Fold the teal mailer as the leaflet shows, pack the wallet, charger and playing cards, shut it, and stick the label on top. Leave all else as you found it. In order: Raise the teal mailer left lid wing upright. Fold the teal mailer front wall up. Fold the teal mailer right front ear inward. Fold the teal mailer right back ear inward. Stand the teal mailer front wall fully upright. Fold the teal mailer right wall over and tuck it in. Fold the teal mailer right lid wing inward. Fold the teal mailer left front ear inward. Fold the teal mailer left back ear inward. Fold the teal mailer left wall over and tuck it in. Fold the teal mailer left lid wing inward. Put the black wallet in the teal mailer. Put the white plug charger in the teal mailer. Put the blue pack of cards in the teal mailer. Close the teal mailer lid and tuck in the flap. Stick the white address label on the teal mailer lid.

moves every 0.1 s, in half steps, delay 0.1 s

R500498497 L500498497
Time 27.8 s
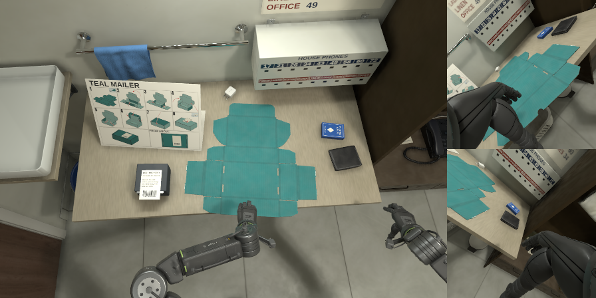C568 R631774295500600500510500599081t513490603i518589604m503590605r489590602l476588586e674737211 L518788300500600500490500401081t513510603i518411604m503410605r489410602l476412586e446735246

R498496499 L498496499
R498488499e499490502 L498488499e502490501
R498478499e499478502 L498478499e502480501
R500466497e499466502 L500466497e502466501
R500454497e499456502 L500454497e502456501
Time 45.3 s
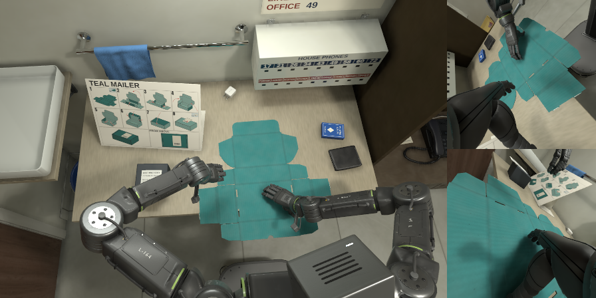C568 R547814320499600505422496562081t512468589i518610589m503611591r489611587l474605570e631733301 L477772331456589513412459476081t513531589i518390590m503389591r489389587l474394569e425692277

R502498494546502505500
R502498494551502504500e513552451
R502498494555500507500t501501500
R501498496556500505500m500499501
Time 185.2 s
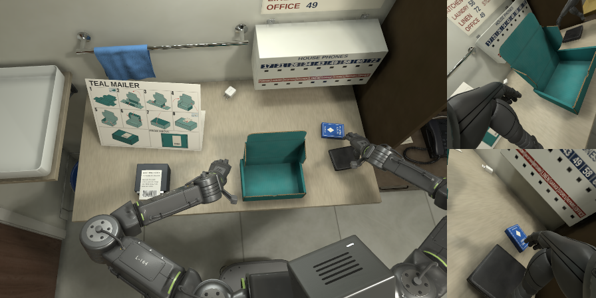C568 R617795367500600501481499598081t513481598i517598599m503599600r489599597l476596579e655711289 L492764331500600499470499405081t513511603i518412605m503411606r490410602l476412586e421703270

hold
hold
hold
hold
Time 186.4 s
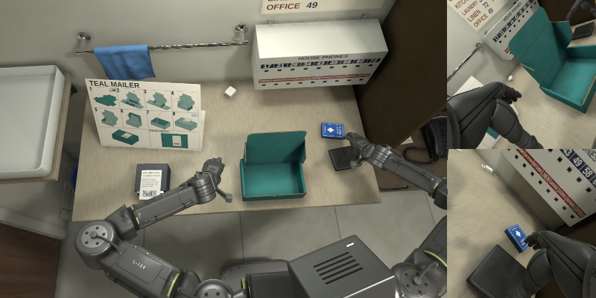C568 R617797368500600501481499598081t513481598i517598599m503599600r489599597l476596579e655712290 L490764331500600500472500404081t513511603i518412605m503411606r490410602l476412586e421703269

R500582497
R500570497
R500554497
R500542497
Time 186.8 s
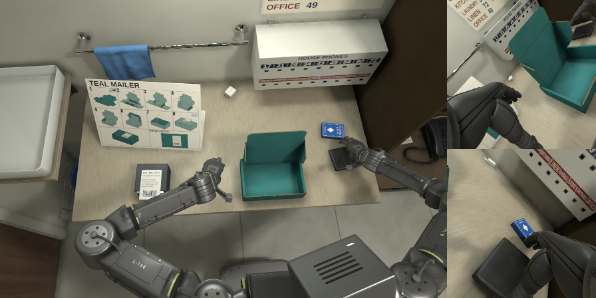C568 R617808368500600501481499598081t513481598i517598599m503599600r489599597l476596579e651718292 L490764331500600500472500404081t513511603i518412605m503411606r490410602l476412586e421703269

R500530497
hold
hold
hold
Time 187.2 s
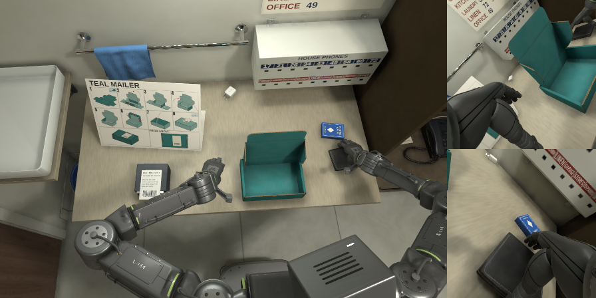C568 R617811368500600501481499598081t513481598i517598599m503599600r489599597l476596579e649720292 L490764331500600500472500404081t513511603i518412605m503411606r490410602l476412586e421703269

hold
Rt500503502i500500501m500498502r500497502l500497502
Rt500505503i500498502m500495503r500495503l500495504
Ri500496503m500495503r500495503
Rt500504502i500494504m500495503r500495503l500495503
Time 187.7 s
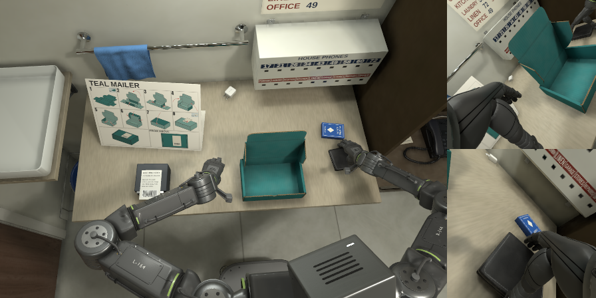C568 R617811368500600501481499598081t513484601i517596600m503594603r489595600l476592583e649720292 L490764331500600500472500404081t513511603i518412605m503411606r490410602l476412586e421703269

Rt500506503i500494504m500495503r500495502l500494504
Rt500507503i500492504m500495502r500495502
Rt500502501i500497501m500494501r500495501
Rt500505502i500496502m500499500r500501500l500497502
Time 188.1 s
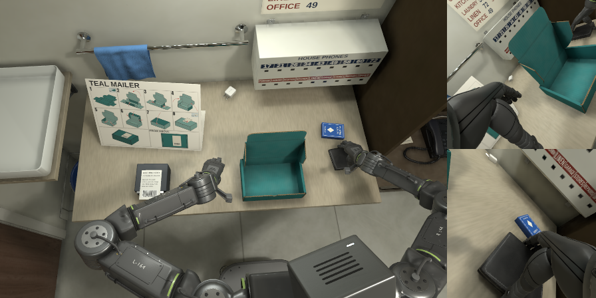C568 R617811368500600501481499598081t512485601i517592603m503589605r489589602l476586587e649720292 L490764331500600500472500404081t513511603i518412605m503411606r490410602l476412586e421703269

Rt500514504i500494502m500499500r500499500
Rt500522505i500491503m500497500r500497501
Rt500523505i500489503m500495501r500497501
Rr500496501
R500498500t500519504m500494501
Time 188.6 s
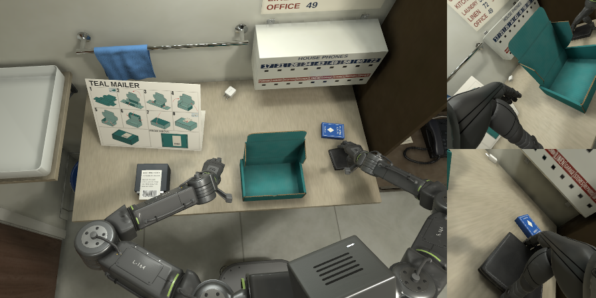C568 R617811367500600501481499598081t513489603i518590604m503589605r489589602l476584588e649720292 L490764331500600500472500404081t513511603i518412605m503411606r490410602l476412586e421703269

R500486500
R497470497t500520504
R484438484
R469414466
R442412438500502500500
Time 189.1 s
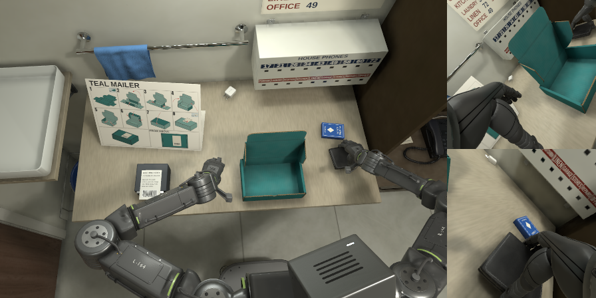C568 R616806367501600501481499598081t513489603i518590604m503589605r489589602l476584588e652717290 L490764331500600500472500404081t513511603i518412605m503411606r490410602l476412586e421703269

R420428415e531478469
R402446399500504500500e521492475
R395458391e510502485
R392460389500504500500e502506494
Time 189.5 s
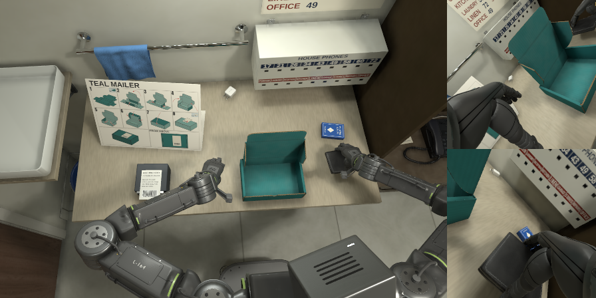C568 R603794353501600501483499599081t513489603i518590604m503589605r489589602l476584588e657714286 L490764331500600500472500404081t513511603i518412605m503411606r490410602l476412586e421703269

R392462389
R392462389500504500500
R391462387
R391464387499504502500
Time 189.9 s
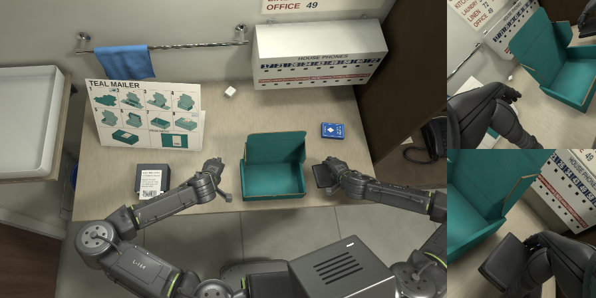C568 R589789339501600502485499599081t513489603i518590604m503589605r489589602l476584588e655717286 L490764331500600500472500404081t513511603i518412605m503411606r490410602l476412586e421703269

R393464392
R405472408499504502500e448538543
R418478426499502502500e439508564
R425486440e412442609
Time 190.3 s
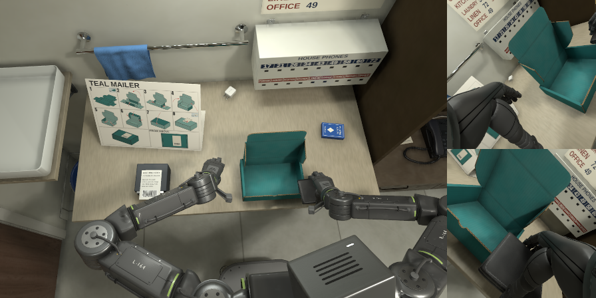C568 R571784322501600501487499599081t513489603i518590604m503589605r489589602l476584588e648722292 L490764331500600500472500404081t513511603i518412605m503411606r490410602l476412586e421703269

R432490448499500502500e373380642
R423492446t499519504i500491503e297326664
R417492441500504497500e231316643 L500500497e500504500
R403484432e188324596 Le502502501
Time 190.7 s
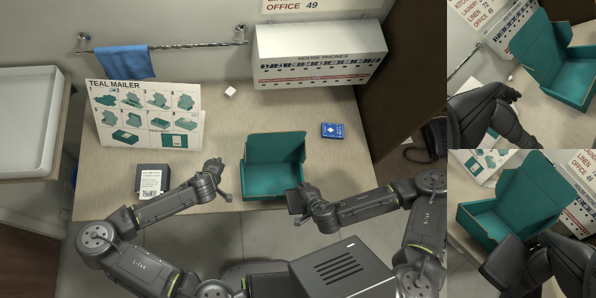C568 R560783314498600500486499599081t513489603i518591603m503589605r489589602l476584588e623704315 L490764331500600500472500404081t513511603i518412605m503411606r490410602l476412586e421703269

R395472423502508494500e190354537
R418468452e283398501
R455472501501508496500e406434491
R491488563e509464495
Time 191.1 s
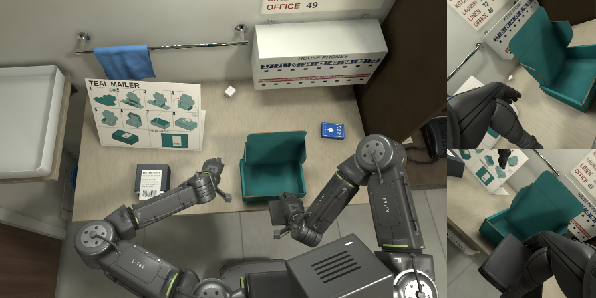C568 R544779305501600502490498599081t512489603i518591603m503589605r489589602l476584588e586685320 L489764331500600500472500404081t513511603i518412605m503411606r490410602l476412586e421703269

R512504610499506502500e578496503
R519518636499504502500e605524505
R521526646
R522530649500504500500e587542500
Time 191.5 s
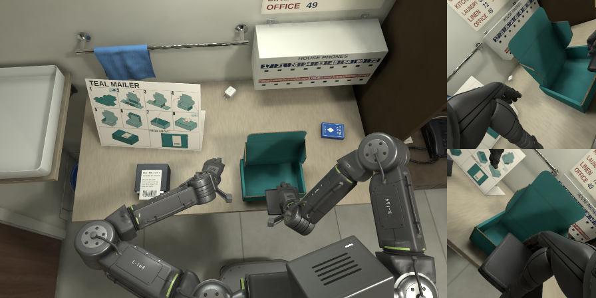C568 R546780320501600501493499600081t512489603i518591603m503589605r489589602l476584588e598686320 L490764331500600500472500404081t513511603i518412605m503411606r490410602l476412586e421703269

R523530647e576552496
R520524619e559556495
R517516577
hold
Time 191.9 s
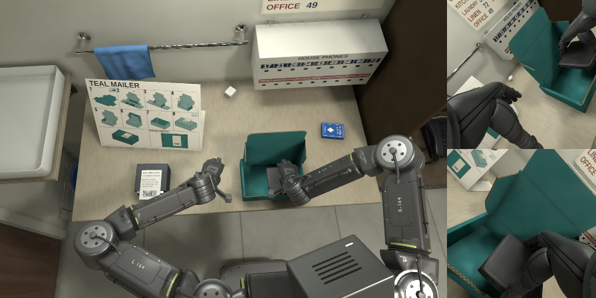C568 R548785341501600500494500600081t512489603i518591603m503589605r489589602l476584588e608693320 L490764331500600500472500404081t513511603i518412605m503411606r490410602l476412586e421703268

hold
hold
Rt499518504r501495501
hold
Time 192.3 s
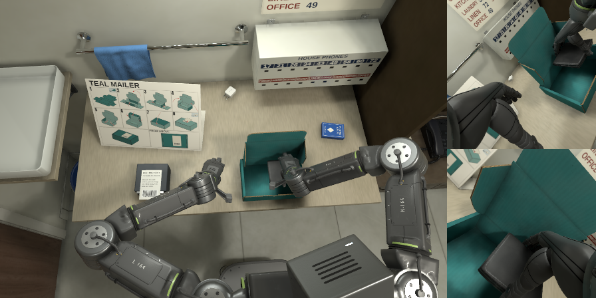C568 R549785344501600501494499600081t512488603i518591604m503589605r490589602l476584588e609694320 L490764331500600500472500404081t513511603i518412605m503411606r490410602l476412586e421703268

hold
R504498498
R504498498
hold
hold
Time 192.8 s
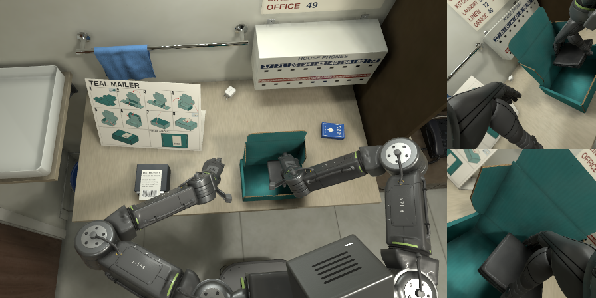C568 R549785344501600501494499600081t512488603i518591604m503589605r490589602l476584588e609694319 L490764331500600500472500404081t513511603i518412605m503411606r490410602l476412586e421703269

R504530498e507540498 Le502500501
R503560500e514580493
R506586500e515604489
R506596500e511610483
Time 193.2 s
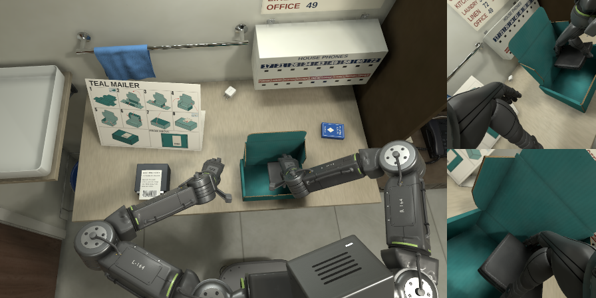C568 R549794345501600500494500600081t512488603i518591604m503589605r490589602l476584588e611702319 L490764331500600500472500404081t513511603i518412605m503411606r490410602l476412586e421704268

R505592497e505600481
R505582497e500584482
R503568497
R503554497
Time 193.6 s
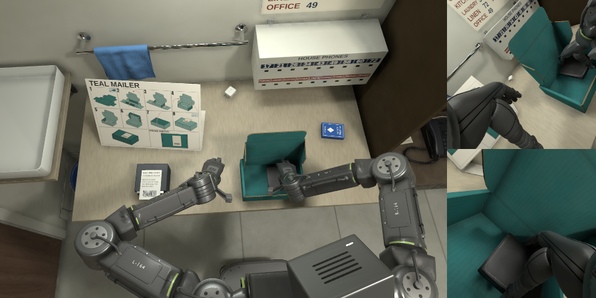C568 R550805345501600500494500600081t512488603i518591604m503589605r490589602l476584588e611716316 L490764331500600500472500404081t513511603i518412605m503411606r490410602l476412586e421704268

R501536498i499491503
hold
R501506498
hold
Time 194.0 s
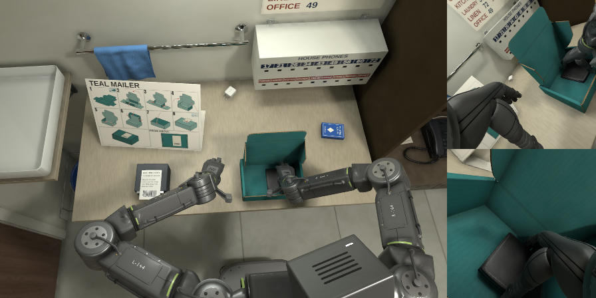C568 R550810345501600501494499600081t512487602i517592603m503589606r490589602l476584588e611719315 L490764331500600500472500404081t513511603i518412605m503411606r490410602l476412586e421704268

hold
Rt500509503i500496502m500498501r500498501
Rt500499500i500501500m500499500r500499500
Rm500501500r500501500l500501500
Rt500499500i500502499m500502499r500502500l500502499
Ri500502499m500503499r500503499
Rt500499499i500504498m500503498r500503499l500503498
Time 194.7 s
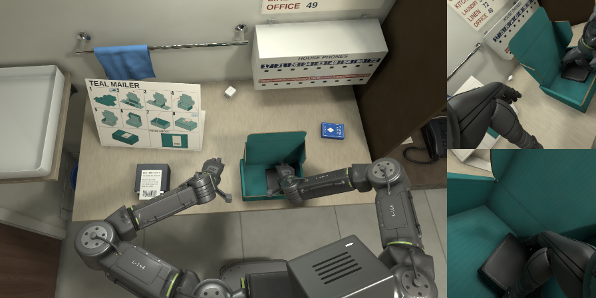C568 R550810345501600501494499600081t512485601i517593603m503591605r489591602l476585587e611719315 L490764331500600500472500404081t513511603i518412605m503411606r490410602l476412586e421704268

Rt500496497i500506496m500505497r500506496l500509494
Ri500506495
R501500498t500498498i501505494m500503498
Rt501500500i501500499
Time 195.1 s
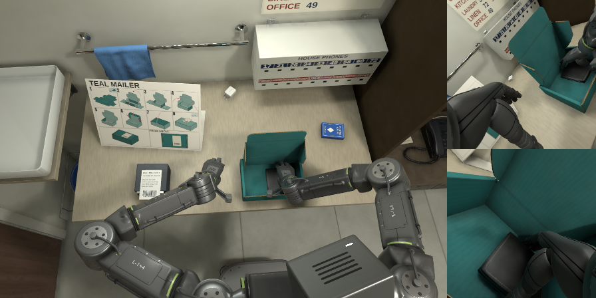C568 R550810345501600501494499600081t512482599i518598598m503596602r489597598l476594581e611719315 L490764331500600500472500404081t513511603i518412605m503411606r490410602l476412586e421704268

R501492498i500499501 L501486498
R501482498 L501462498
R501454498i500498501 L501440498e497470500
R501418498e517446511 L503426497
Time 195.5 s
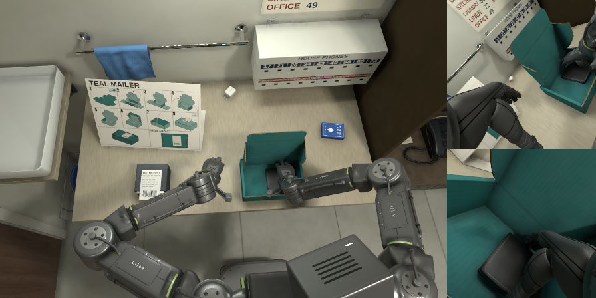C568 R550807345501600501494499600081t513482599i518596600m503596601r489597598l476594581e611718316 L490758331500600500472500404081t513511603i518412605m503411606r490410602l476412586e420702268

R501386498e527426512 L503432497
R504366498e528410510 L503452497
R508360496500496500500e537402505
R518358494500490500500
